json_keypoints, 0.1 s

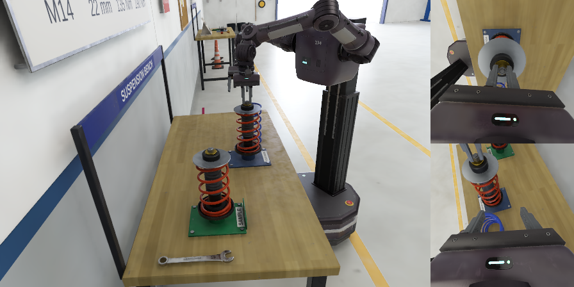R 472 -160 299, 47 52 -71, 74 -67 0, 80. L 544 15 301, 0 -1 -100, 81 -58 1, 18. Base. Camera 1258 1022 730, -42 -78 -46, -86 50 -7
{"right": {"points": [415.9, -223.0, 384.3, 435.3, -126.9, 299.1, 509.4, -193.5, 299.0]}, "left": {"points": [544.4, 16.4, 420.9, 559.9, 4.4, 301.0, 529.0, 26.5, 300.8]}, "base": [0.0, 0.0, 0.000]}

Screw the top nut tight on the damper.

{"right": {"points": [415.8, -222.9, 384.5, 435.3, -126.8, 299.3, 509.3, -193.5, 299.3]}, "left": {"points": [544.0, 16.2, 421.4, 549.8, 6.3, 301.5, 540.1, 23.8, 301.3]}, "base": [-0.1, -0.1, 0.000]}
